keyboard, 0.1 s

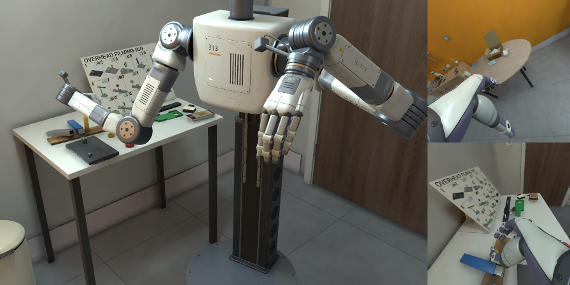R -537 716 1766, -40 71 58, 82 0 57, 31, tips 15 24 124, 24 70 126, 6 70 125, -10 40 66, -22 39 60. L 124 408 816, 0 100 0, 54 0 84, 96, tips 15 12 123, 21 -106 124, 4 -106 125, -13 -107 122, -28 -104 102. Base. Camera 841, 0 45 90, 100 0 0

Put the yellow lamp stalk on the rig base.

R> a1 f6 w1
